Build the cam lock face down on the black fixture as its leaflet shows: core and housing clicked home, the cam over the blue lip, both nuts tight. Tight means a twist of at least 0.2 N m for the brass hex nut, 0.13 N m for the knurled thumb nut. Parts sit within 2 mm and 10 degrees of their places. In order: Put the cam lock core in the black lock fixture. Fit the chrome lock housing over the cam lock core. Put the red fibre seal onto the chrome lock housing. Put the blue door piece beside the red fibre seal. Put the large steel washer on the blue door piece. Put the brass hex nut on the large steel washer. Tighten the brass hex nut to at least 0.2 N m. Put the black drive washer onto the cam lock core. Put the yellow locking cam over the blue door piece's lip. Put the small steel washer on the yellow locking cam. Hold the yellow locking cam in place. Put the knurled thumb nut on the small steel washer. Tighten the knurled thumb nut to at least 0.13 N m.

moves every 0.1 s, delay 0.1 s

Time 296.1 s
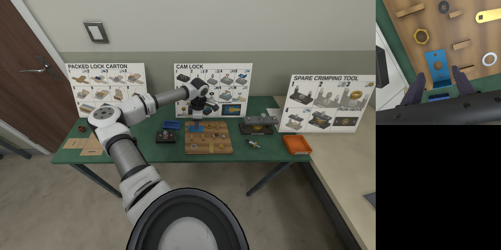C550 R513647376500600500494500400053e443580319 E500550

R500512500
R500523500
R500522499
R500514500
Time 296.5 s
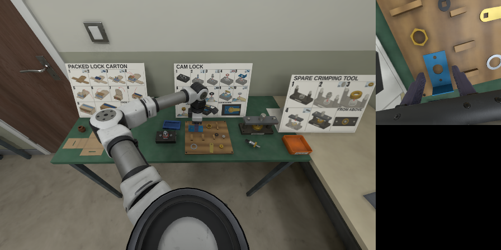C550 R513653376500600500494500400053e443583319 E500550

R500508500
R500505500
R500503500
hold
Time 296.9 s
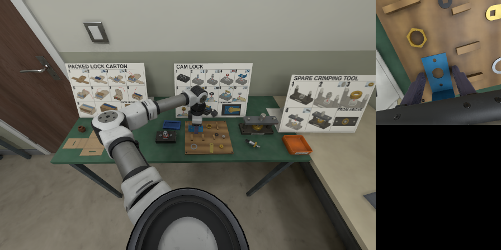C550 R513656376500600500494500400053e444585319 E500550

R500501500500499500460
R500501500500499500460
R499501500500500500460
R499501500500500500460
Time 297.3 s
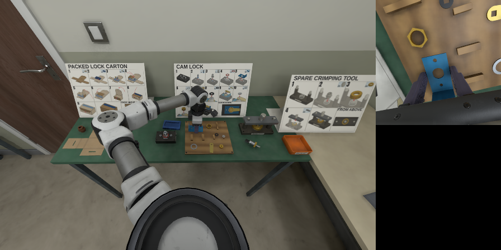C550 R513656376500600500495500400044e444585319 E500550

R500501500499500500490
R500501500499500500490
R500501500500500500490
hold
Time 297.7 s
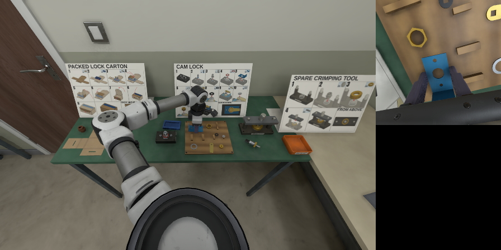C550 R513656376500600500495500400043e444585319 E500550

hold
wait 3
R499489500499493500500
R497477499499483500500
R492472497500467500500
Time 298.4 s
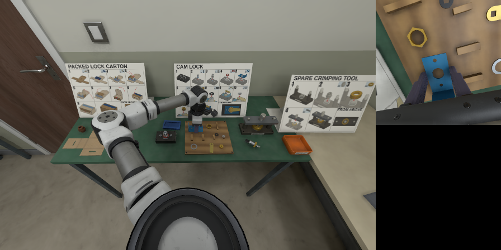C550 R513655376500600500498500400043e444584319 E500550

R486476494500453501500e488494490
R481481493500446501500e484495486
R479485492500445500500e483494484
R477486492500445500500e484493484
